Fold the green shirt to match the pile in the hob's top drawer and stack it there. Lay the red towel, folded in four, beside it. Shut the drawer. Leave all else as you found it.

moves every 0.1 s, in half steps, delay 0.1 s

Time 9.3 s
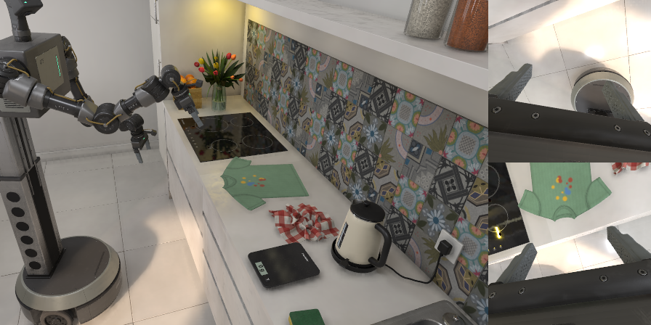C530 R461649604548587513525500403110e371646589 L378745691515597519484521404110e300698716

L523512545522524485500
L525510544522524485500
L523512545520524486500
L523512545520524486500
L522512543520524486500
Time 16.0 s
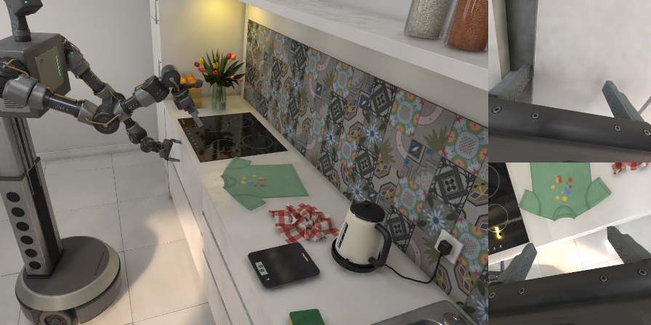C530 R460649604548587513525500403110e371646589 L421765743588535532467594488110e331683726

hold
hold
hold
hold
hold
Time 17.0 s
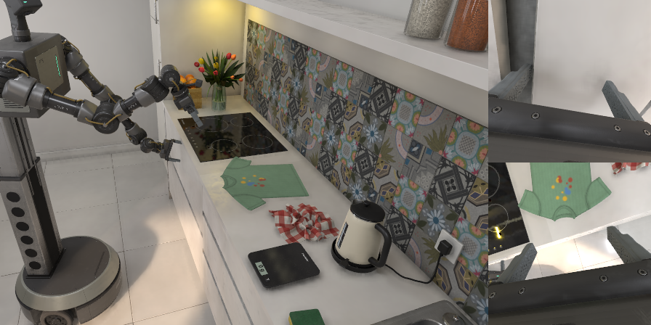C530 R460649604548587513525500403110e371646589 L421766743589533532469594489110e330685723

Le498500507
L500504500e498498507
hold
hold
hold
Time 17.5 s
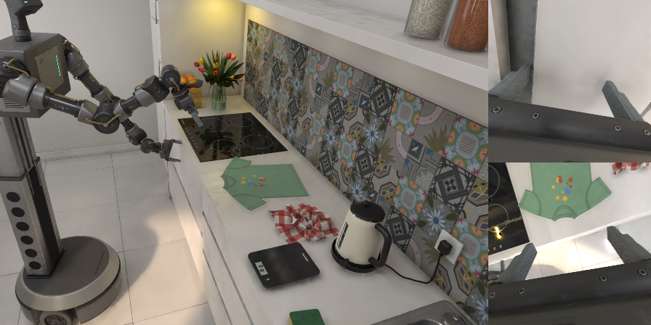C530 R460649604548587513525500403110e371646589 L421766743589532532470595489110e329686721

L500504500500500500500
R501504502 Le500502504
R501510502 Le509496531
R500518500e500518500 Le519490557
R500524500e500524500 Le521492563
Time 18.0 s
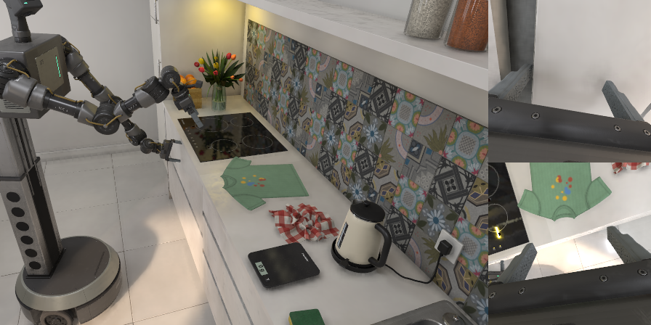C530 R460651604548587513525500403110e371647589 L421766743589532532470595489110e329686722

R501528502e500528500 L500502500e520494559
R501530502e500530500 Le518496555
R502528499e500528500 Le515498546
R499524498e500526500 L501504502e514498538
R500518500e500518500 Le510498526
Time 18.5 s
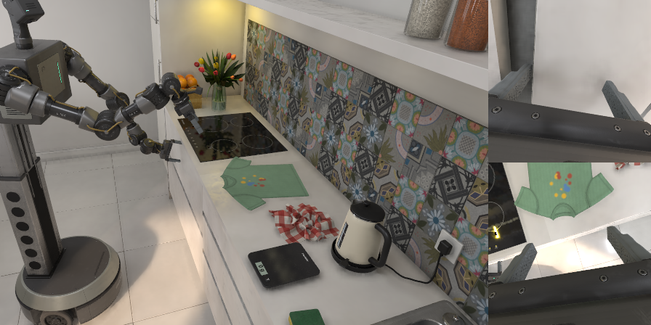C530 R460657604548587513525500403110e371653589 L421766743589531532470595489110e333685735

R501512502
hold
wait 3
L501504502
L503502503499502503500
L506500504500502504500
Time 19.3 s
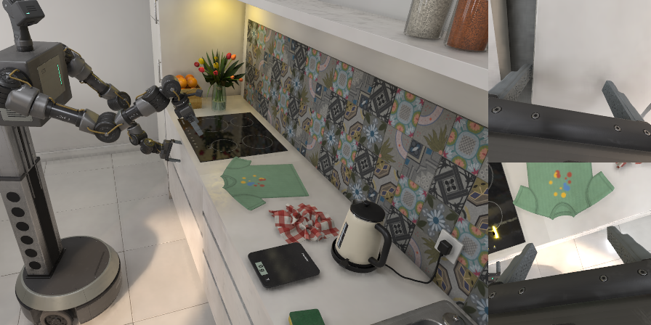C530 R460659604548587513525500403110e371656589 L421766743589532532470595489110e334685738

L511502507
L513502506500500504500
L512502504
L511502502499500503500
L510502503498500501500
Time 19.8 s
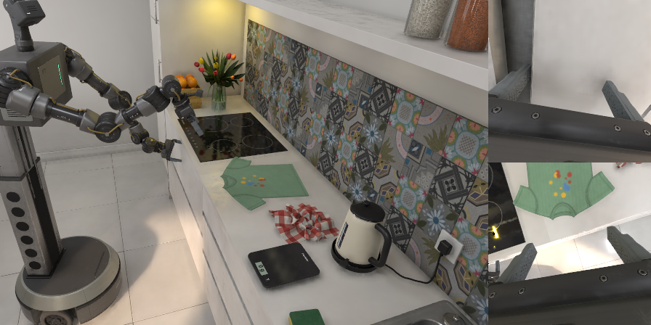C530 R461659604548587513525500403110e371656589 L423766744589534531467594489110e335684739

L507502502
L503502503
R500500500
hold
hold
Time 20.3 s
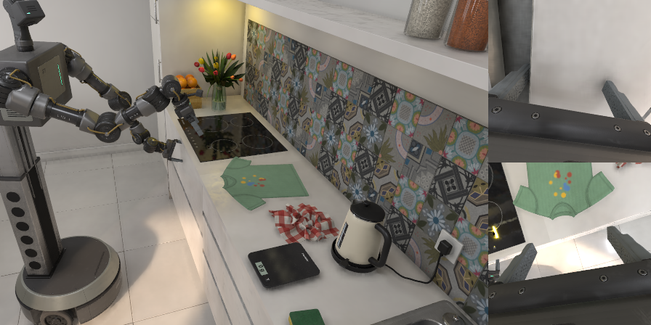C530 R461659604548587513525500403110e371656589 L425767745588535531467594488110e336685737

hold
L500500500
L500502500
hold
L499504498
L501504497
L501506497500498500500
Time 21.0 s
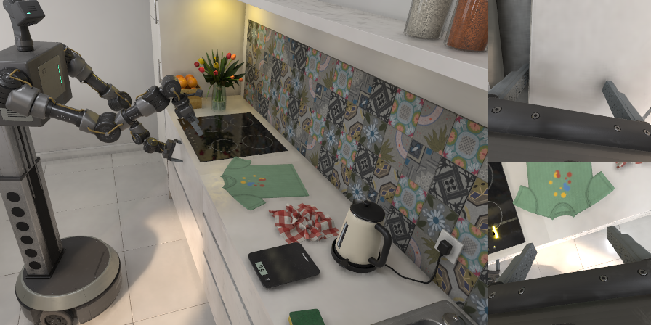C530 R461659604548587513525500403110e371656589 L425767745588535531467594488110e335685737

L499506498
L497508499
L497508499
L497510499
L500500500500500500500
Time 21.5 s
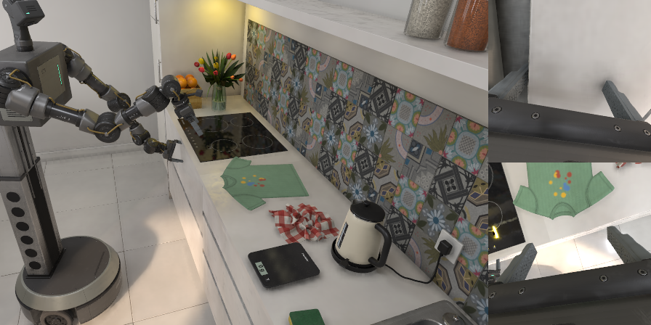C530 R460659604548587513525500403110e371656589 L425767745588534532468594488110e335686735

hold
hold
L498502501
hold
hold
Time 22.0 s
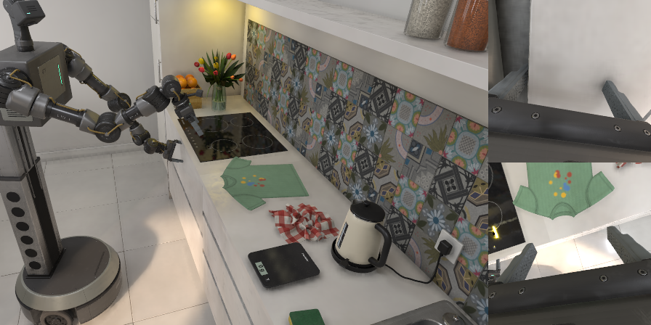C530 R461659604548587513525500403110e371656589 L426767745588534532468594488110e335686735

L496502500501502502500
L496504500
L493506498499502503500
L489508498499500503500
L483508495500500504500
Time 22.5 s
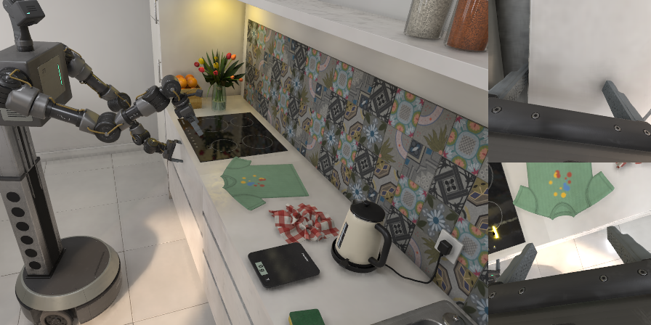C530 R460659604548587513525500403110e371656589 L425767745589534532468594489110e335686736

L476508494500500504500
L471508490498500505500
L465510487498500505500
L458510486497502510500
L453512483498502511500
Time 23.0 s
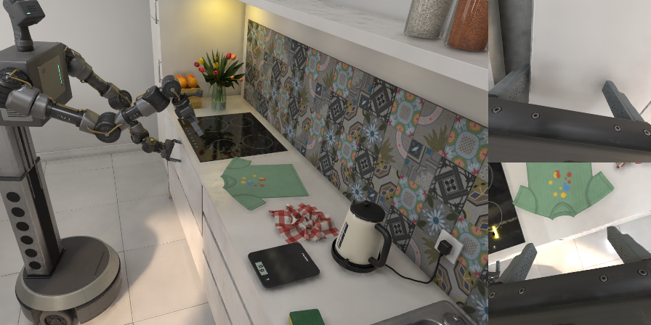C530 R461659604548587513525500403110e371656589 L422767744587537532466593487110e335684740

L451512482495502515500
L449512483494500519500
L449510483494500524500
L452510486494500524500
L466510489494502517500
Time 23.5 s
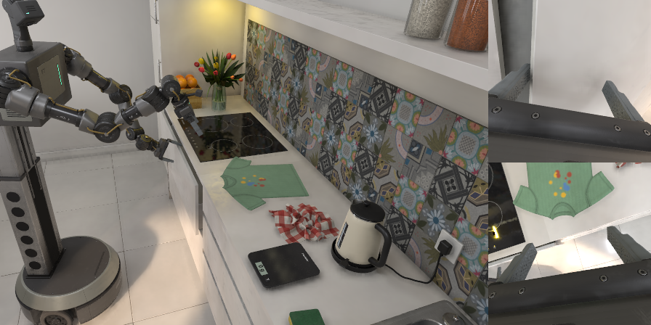C530 R460659604548587513525500403110e371656589 L412766740583547530456588484110e334678750

hold
hold
hold
L487512499499500509500e504492505
L479512495499500513500
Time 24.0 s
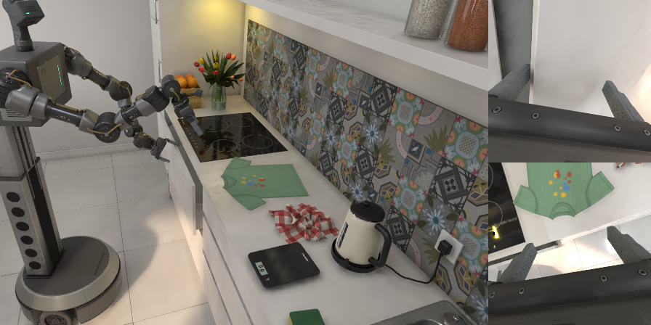C530 R460659604548587513525500403110e371656589 L408766739581552529451585482110e333676753

L466512489495500517500
L457514486494502519500
L450514485494502524500
L447516483494502524500
L444516482494502524500
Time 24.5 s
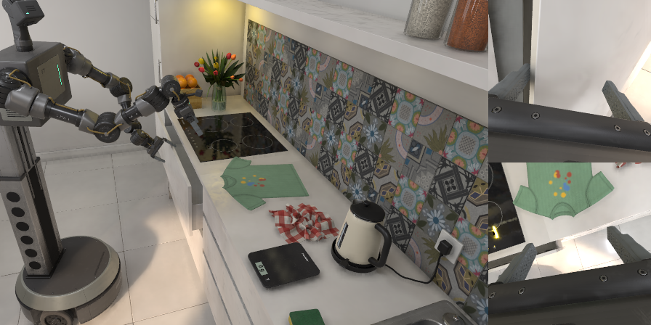C530 R460659604548587513525500403110e371656589 L402765736574561527442579479110e333672758

L442516481494502524500
L439514480494502524500
L437512480495502521500
L437510480494502519500e485492518
L437508480494502519500
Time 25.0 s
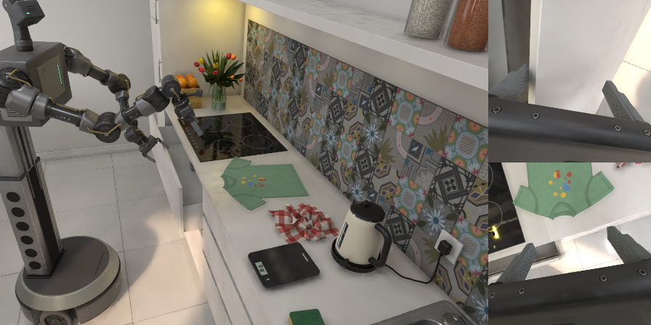C530 R460659604548587513525500403110e371656589 L390765732565572524433570476110e329669764

L437508480494500519500
L440506482496500518500
L439506480
L440506482499502509500
L440506482498502507500
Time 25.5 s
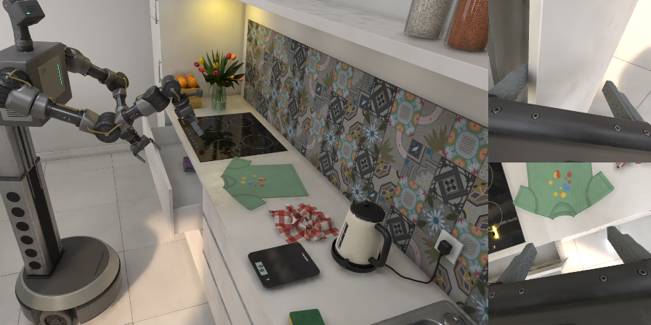C530 R461659604548587513525500403110e371656589 L377765727558579521426561473110e325668768

L442506481
L442506481
L440504482500500504500e504506494
L442504481
L442504481
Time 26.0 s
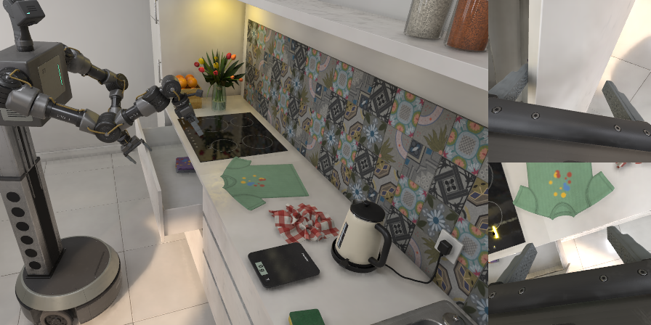C530 R461659604548587513525500403110e371656589 L364765723556580521424559473110e324669768

L441504479500500504500e500514487
L441504479498502505500e493520486
L441504479e489526483
L439504480500502504500e495532474
L439504478e499538464
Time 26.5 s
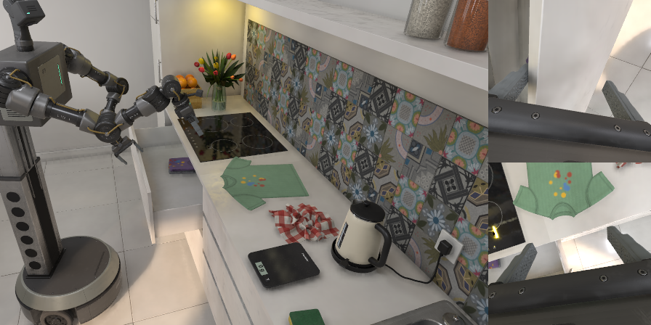C530 R461659604548587513525500403110e371656589 L352765719555581520424558473110e325672764

L441504479500500506500e499540458
L446504480e492544460
L449504478498500505500e439554484
L456504480e385558511
L463504486e362550523
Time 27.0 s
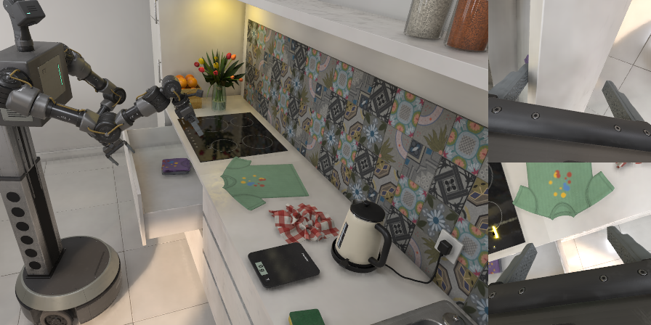C530 R461660604548587513525500403110e371656589 L341765714554582519423557471110e323682755

L473502495501502504500e394530520
L485502501e442512511
hold
hold
hold
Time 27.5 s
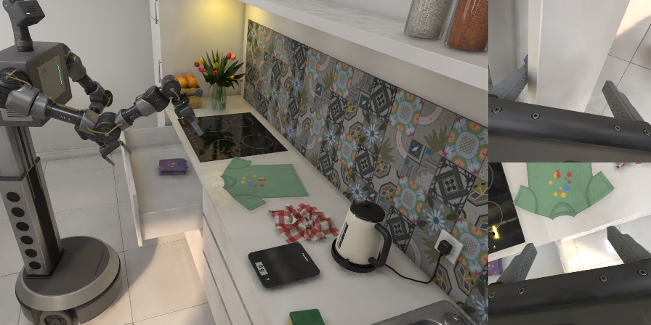C530 R461659604548587513525500403110e371656589 L337765713553583519422556473110e302690759

L497500499
L493500498501500502500e489504500
L488500496e476508498
L485500493e467512497
L482500492499500503500e464512496
L482500492e463512497
